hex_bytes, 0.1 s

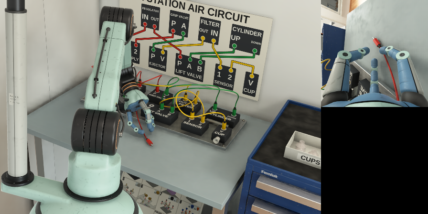R 1 896 1431, 42 58 -70, -30 82 49, 28, tips 0 -22 146, 19 11 147, -19 11 147. Base. Camera 934, 3 49 87, 100 -6 0

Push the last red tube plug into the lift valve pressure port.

8117FB8078027DD7E7CD7800800800800800800800800800800800800
